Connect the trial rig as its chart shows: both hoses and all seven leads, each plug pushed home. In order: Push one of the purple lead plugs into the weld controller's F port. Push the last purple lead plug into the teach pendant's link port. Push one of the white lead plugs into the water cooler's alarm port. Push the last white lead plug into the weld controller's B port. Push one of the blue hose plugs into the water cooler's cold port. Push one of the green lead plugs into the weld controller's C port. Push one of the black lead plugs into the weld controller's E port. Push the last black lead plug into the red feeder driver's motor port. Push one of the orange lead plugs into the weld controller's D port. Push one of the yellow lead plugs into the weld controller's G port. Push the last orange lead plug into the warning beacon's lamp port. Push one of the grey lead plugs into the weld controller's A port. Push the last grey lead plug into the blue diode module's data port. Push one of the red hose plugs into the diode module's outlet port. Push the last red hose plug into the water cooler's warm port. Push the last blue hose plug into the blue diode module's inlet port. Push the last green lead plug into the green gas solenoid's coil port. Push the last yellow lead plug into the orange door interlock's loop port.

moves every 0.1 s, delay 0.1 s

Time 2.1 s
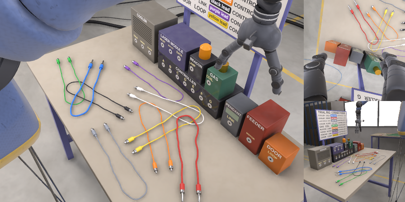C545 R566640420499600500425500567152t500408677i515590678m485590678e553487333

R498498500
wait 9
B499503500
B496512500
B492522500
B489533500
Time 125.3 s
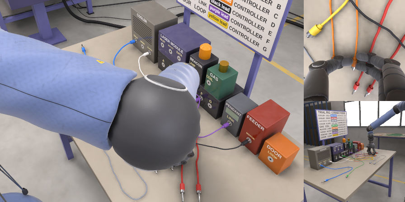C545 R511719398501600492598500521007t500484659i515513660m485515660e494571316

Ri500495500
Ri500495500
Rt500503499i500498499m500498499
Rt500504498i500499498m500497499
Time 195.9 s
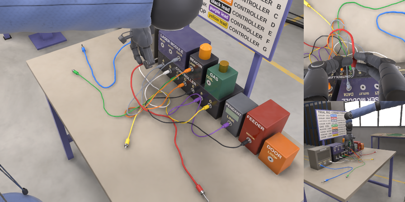C545 R490680490506600504451499587005t500484659i515508662m485515660e502561385

R519505527501491499500
R515507517501494499500
R510506509
R506504504
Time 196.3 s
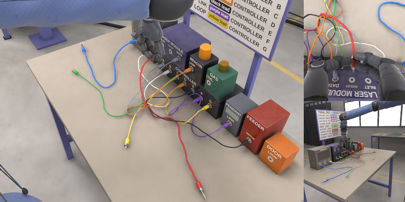C545 R497683499506600505442499581005t500484659i515508662m485515660e500563392

hold
R499499500
hold
hold
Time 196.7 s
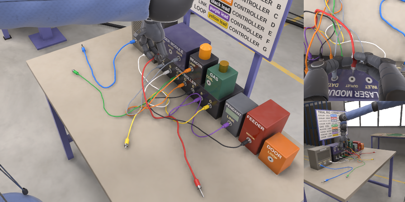C545 R498684500507600506442499581005t500484659i515508662m485515660e500563393

hold
hold
R498499499
hold
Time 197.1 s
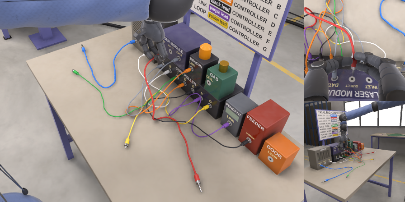C545 R498684500507600506442499581005t500484659i515508662m485515660e500563392

R498498499
hold
hold
hold
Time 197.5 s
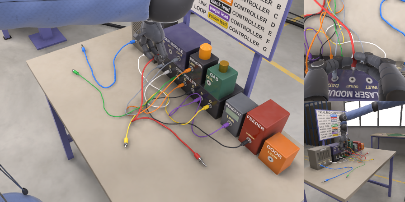C545 R498684500507600506442499581005t500484659i515508662m485515660e500563392

hold
hold
hold
hold
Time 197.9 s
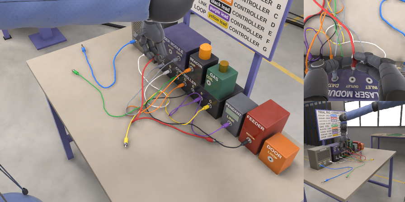C545 R498684500507600506442499581005t500484659i515508662m485515660e500563392

hold
R499498500
R501499502499501500500e498498507
R502499503499501501500
R503499504499501501500
